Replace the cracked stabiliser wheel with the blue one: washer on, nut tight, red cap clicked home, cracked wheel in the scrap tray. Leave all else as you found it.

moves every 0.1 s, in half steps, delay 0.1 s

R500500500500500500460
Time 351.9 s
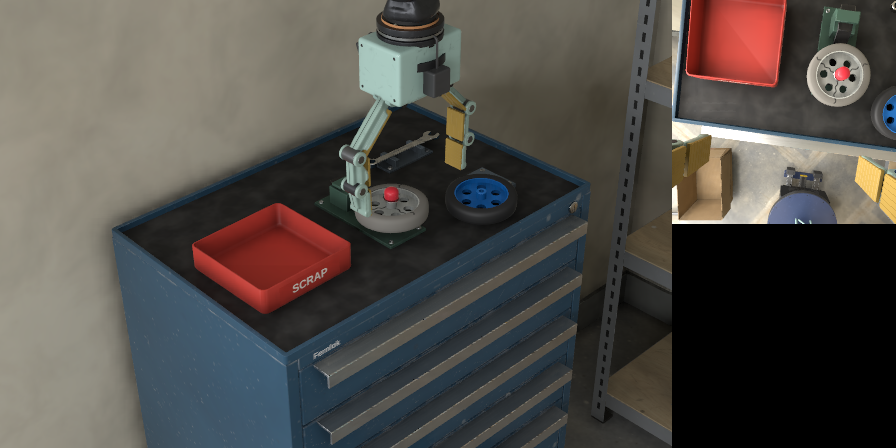C532 R519704599500600500576500565176e606560545

R500500507500492500460
R498502520500478500460
R494502538500458500500
R492504553500440500460
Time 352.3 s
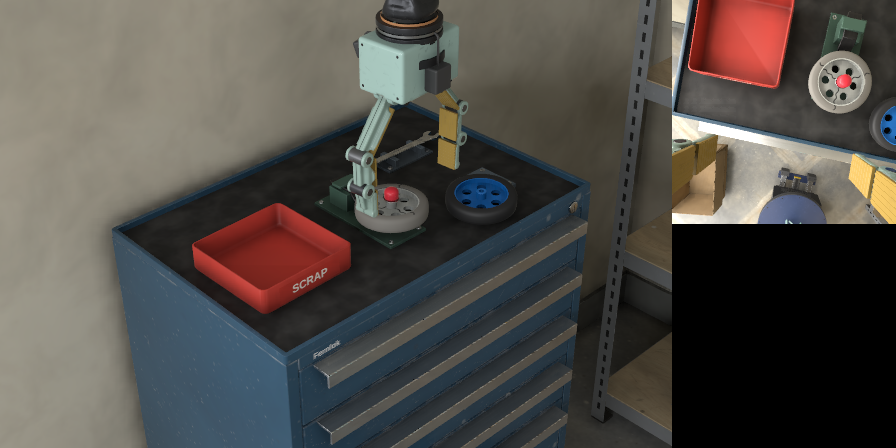C532 R518704602500600500568500574158e605561546

R491502563500430500460
R492504565500428500460
R492506565501428502460
R492506565501428502460
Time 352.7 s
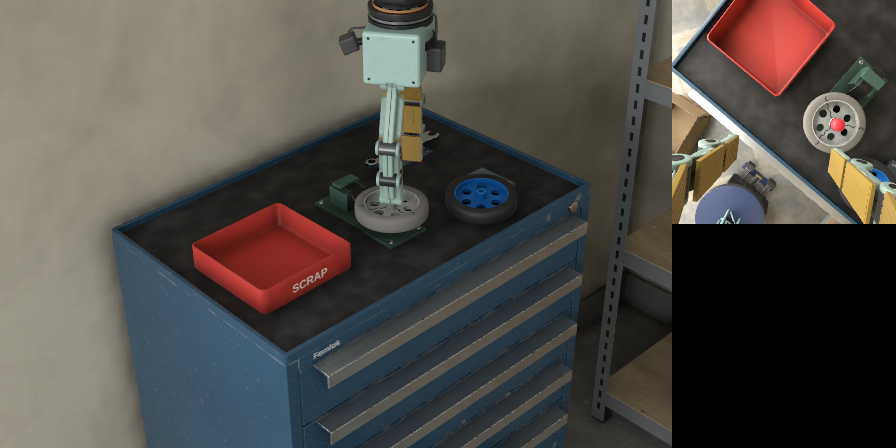C532 R517705615501600499522501598113e602566554

R491508568503426501460
R493510567503426501460
R492514565503426501467
R491518563504428502500
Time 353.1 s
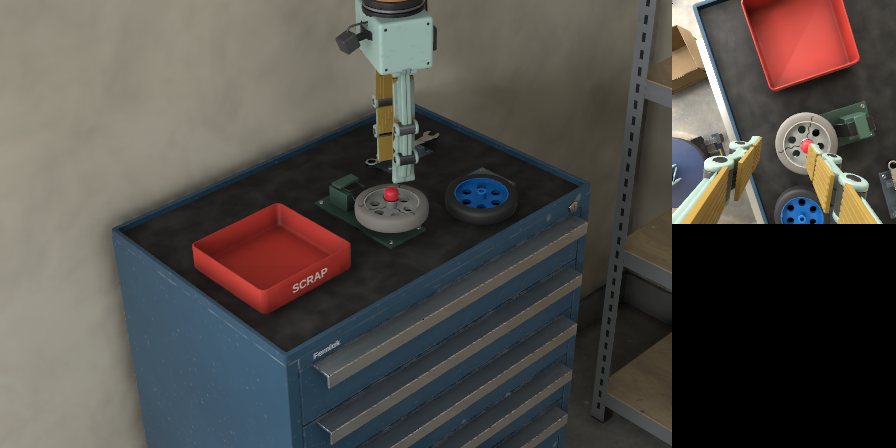C532 R515706629501600499467501594055e599572563

R493524551503444501500
R497526530503466501500
R496522514504484502500
hold
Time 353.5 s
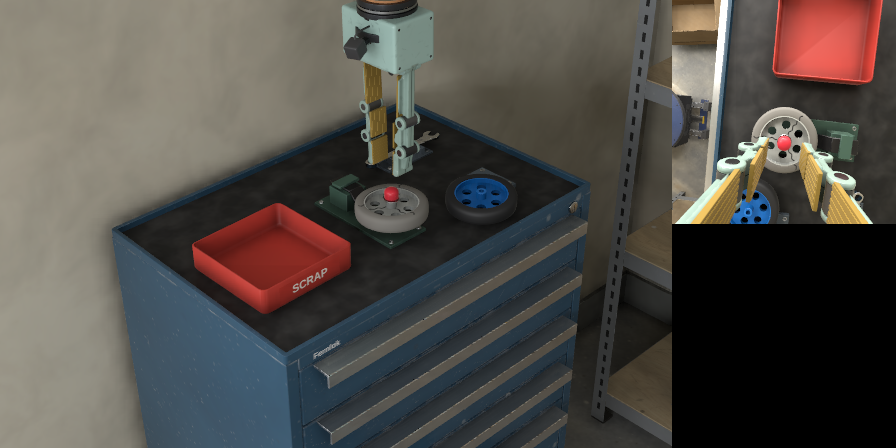C532 R513712638501600499435501576044e596579570

R503500501501500502500
hold
R500500500
R499510498
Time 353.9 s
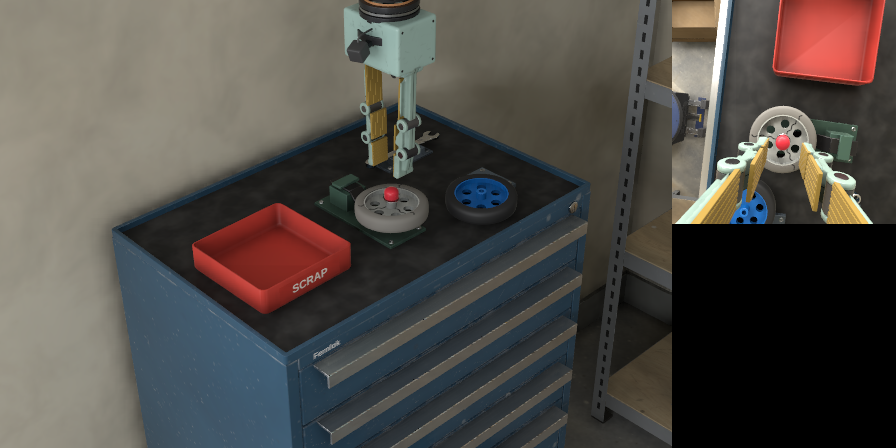C532 R514712639500600500435500576044e597579570

R502524499
R502538499
R502546499
R502546499
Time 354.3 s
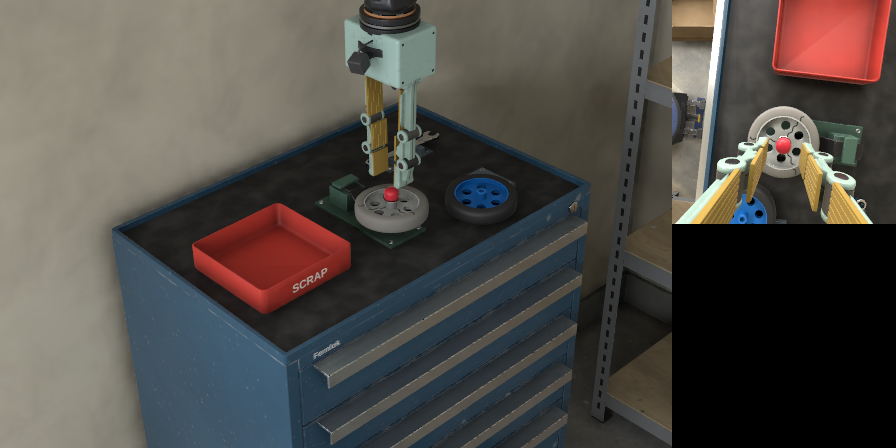C532 R514718638500600500435500576044e596580571

R502540499
R502522499
R500508500
hold
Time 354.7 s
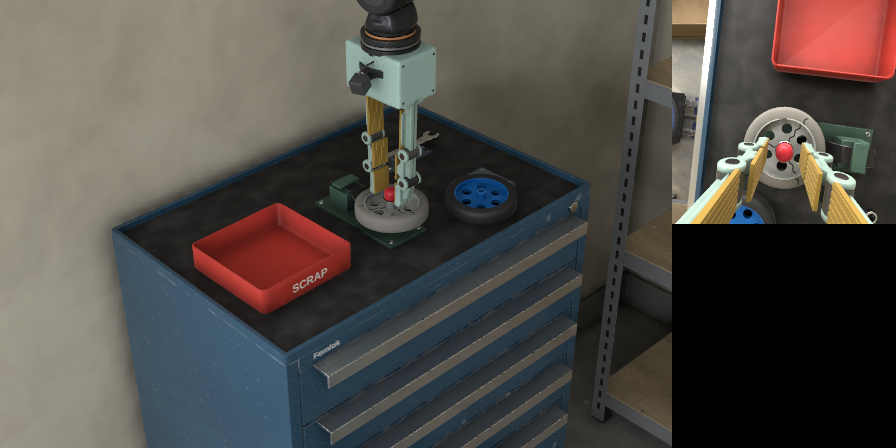C532 R514725638500600500435500576044e594583573

R500500500500500500460
R500500500500500500460
R500500500500500500460
R500500500500500500465
hold
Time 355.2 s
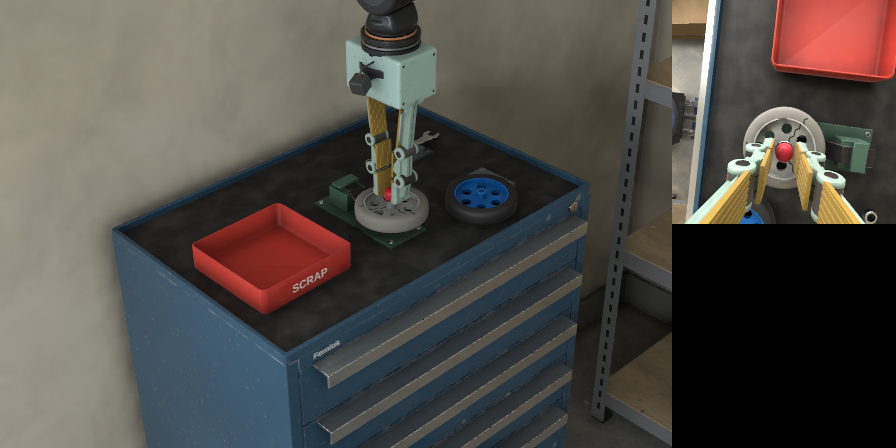C532 R514725638500600500435500576023e594583573

hold
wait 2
R500490500
R500480500
R500472500
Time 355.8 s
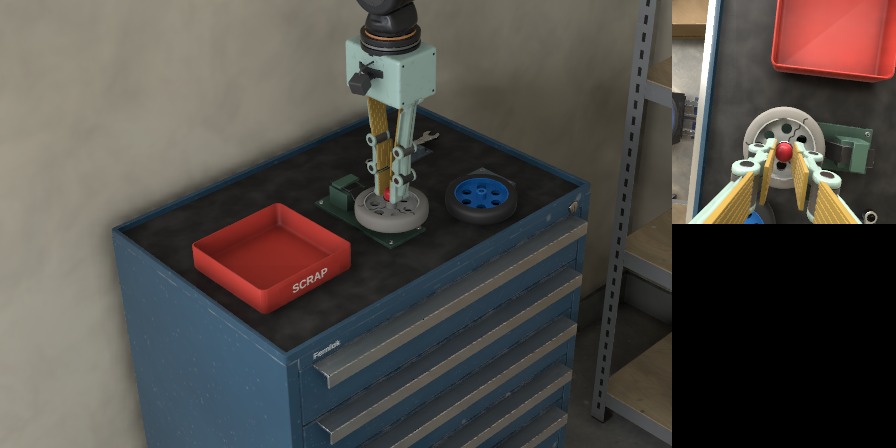C532 R514724638500600500435500576022e594583573

R501472506
R505476527
R510482552
R514492575
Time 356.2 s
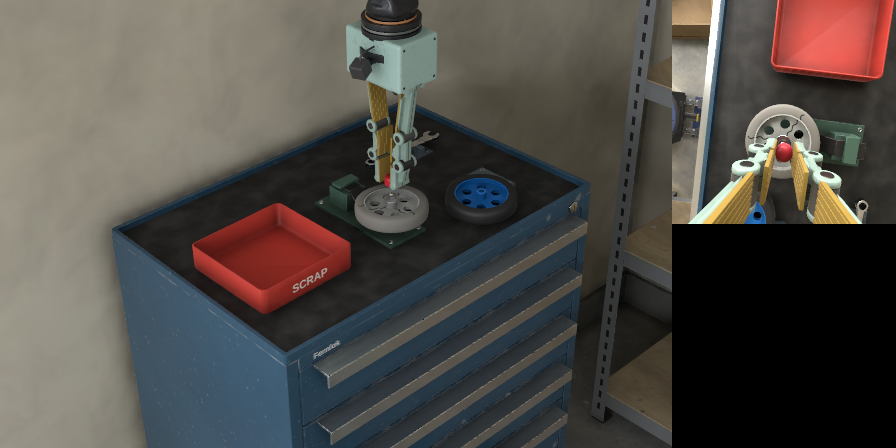C532 R514718640500600500435500576022e595581572

R517502588
R519526588
R516552579
R511574554
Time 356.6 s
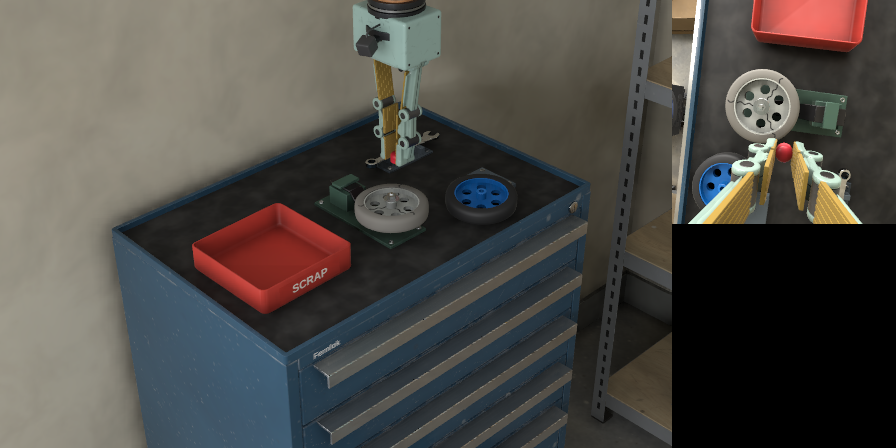C532 R518719658500600498435502576022e596589583

R507582531
R502574515
R500556504
R500538500
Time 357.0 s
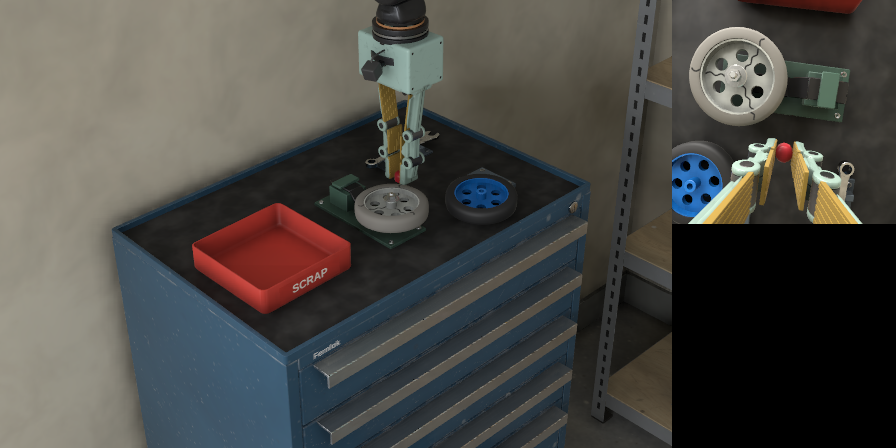C532 R519734666500600498435501576022e594598591

R501526497503500501500
R499514498
R500506500500500500514
R500502500500500500500
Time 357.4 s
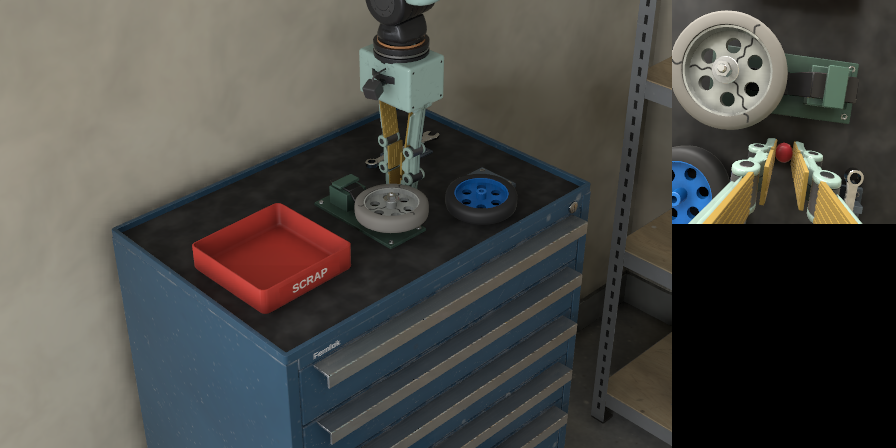C532 R519740666500600500435500576022e592600592

R500502500
hold
hold
hold
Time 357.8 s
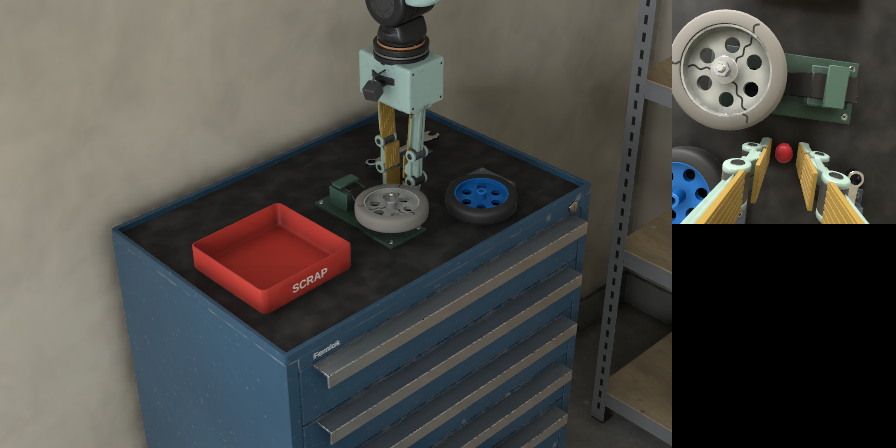C532 R519741666500600500435500576036e592600592

hold
R500486500
R500468500
R500442504
R502428515500500500494
R504426542
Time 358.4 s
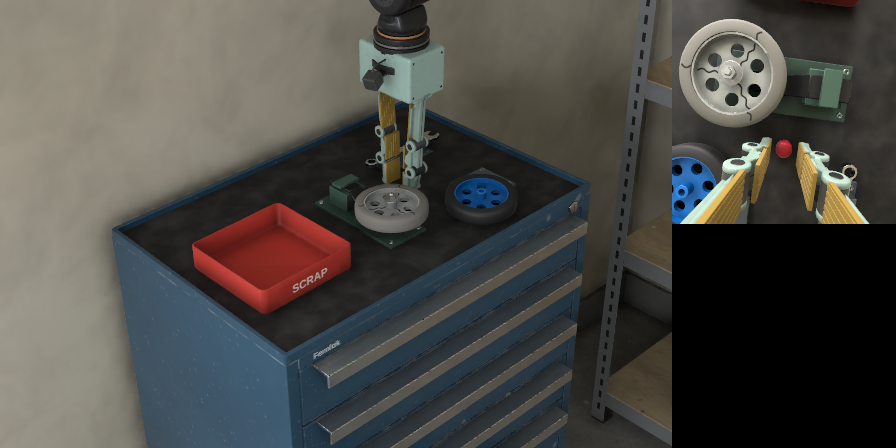C532 R519734666500600500435500576036e594597590

R506440566
R508470588
R509490599
R508508597
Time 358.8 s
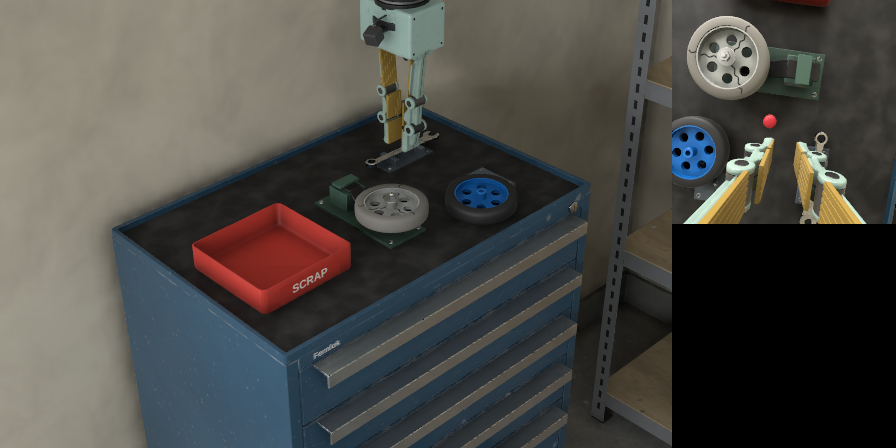C532 R521721679500600500435500576030e596600595

R507516587
R503522561
R502524536
R502516515
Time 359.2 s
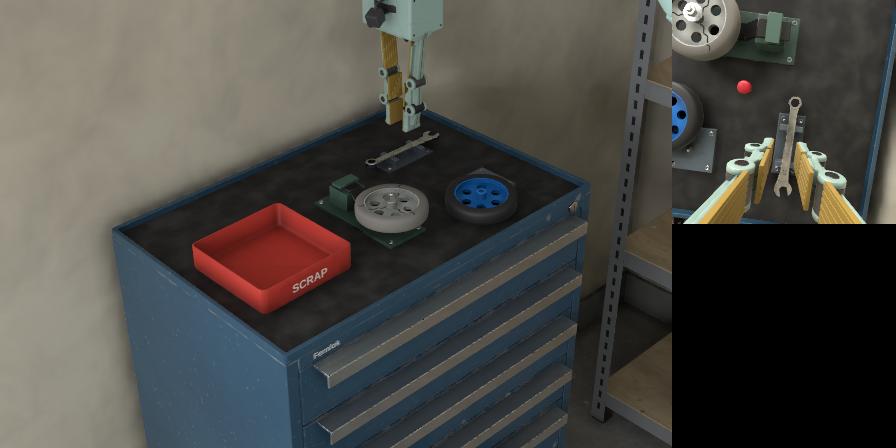C532 R522723696500600499435501576030e595616607

R500506504
hold
hold
R500516500
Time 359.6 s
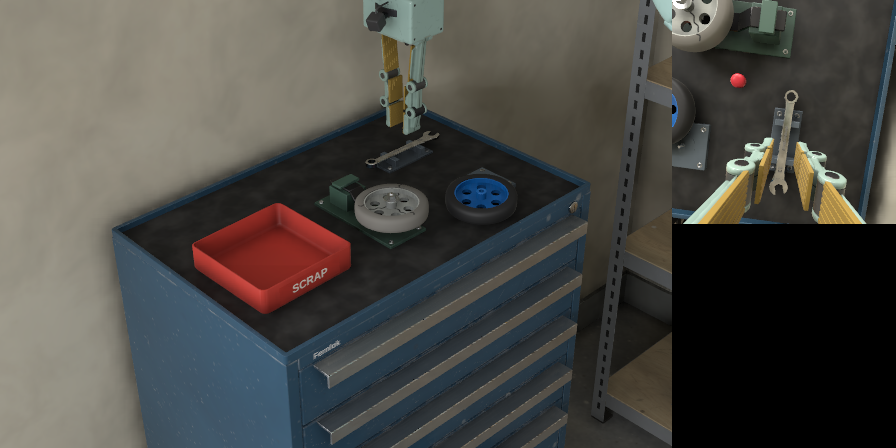C532 R522725698500600500435500576030e595618608

R500532500
R498546501
R500546500
R500542500
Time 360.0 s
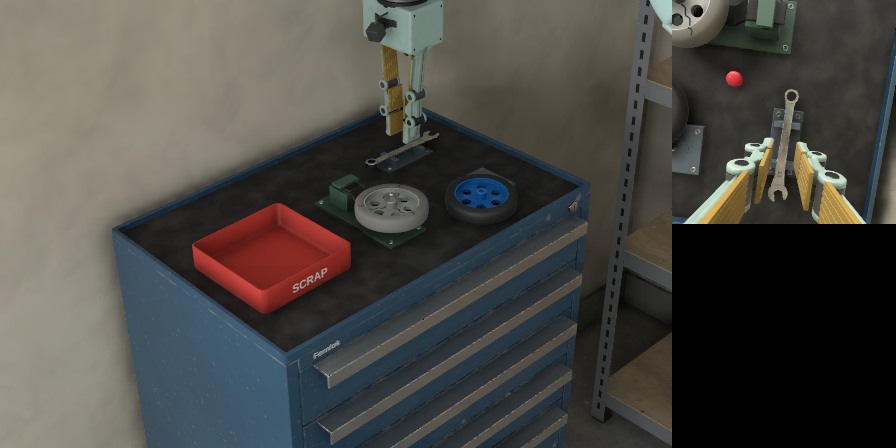C532 R522731698500600500435500576030e595619609

R500532500
R500518500
hold
R500500500
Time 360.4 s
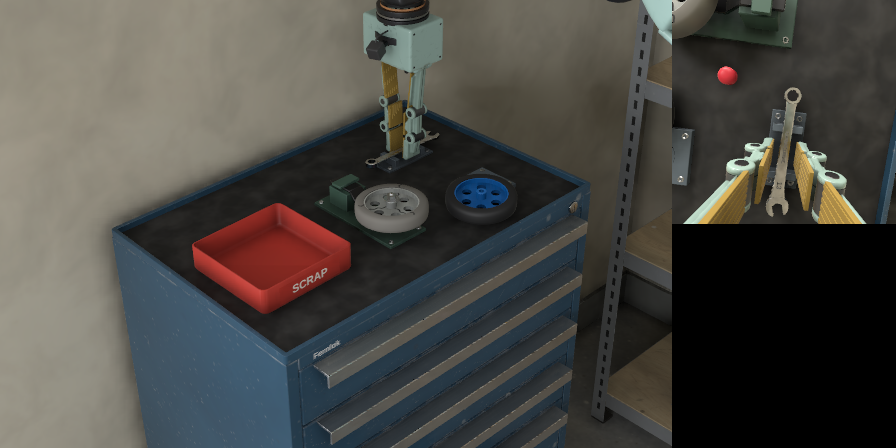C532 R522738698500600500435500576030e594622610

R500500500500500500470
hold
hold
hold
